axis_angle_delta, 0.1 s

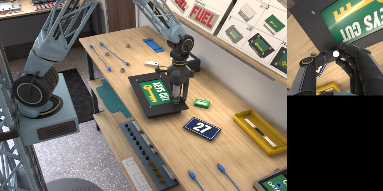R 631 -46 82, 0 0 -100, 58 81 0, 19, tips 0 -19 175, 30 13 176, 0 24 179, -30 13 176. Camera 98 -1019 869, 29 77 -57, 93 -37 -2

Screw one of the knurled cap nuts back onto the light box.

position: 0.1 0.1 -0.1; rotation: 0.00 0.00 -1.00 23.7; gripper: 0.4; thumb: 0.0 0.7 -0.2; index: 0.0 0.0 0.0; middle: 0.0 -1.2 -0.3; ring: 0.0 0.0 0.0
